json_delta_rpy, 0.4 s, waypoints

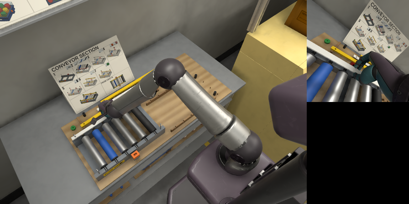R 633 258 111, 4 1 -100, 100 -2 4, 13, tips 14 34 124, 24 61 125, 6 62 125, -10 43 56, -22 41 51. Base. Camera 8 420 1130, 44 -33 -83, -61 -79 -1

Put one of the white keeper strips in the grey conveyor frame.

{"arm": {"position": {"x": -0.1, "y": 0.2, "z": -19.3}, "grip": 0.00, "thumb": {"thumb_x": 2.5, "thumb_y": 20.8, "thumb_z": -7.9}, "index": {"index_x": -2.0, "index_y": -11.8, "index_z": -4.2}, "middle": {"middle_x": -0.3, "middle_y": -9.2, "middle_z": -3.4}, "ring": {"ring_x": -0.3, "ring_y": 0.4, "ring_z": -0.2}, "little": {"little_x": 0.5, "little_y": 0.0, "little_z": 0.0}}, "base": {"forward": -0.1, "left": 0.2, "turn_left": 0.0}}
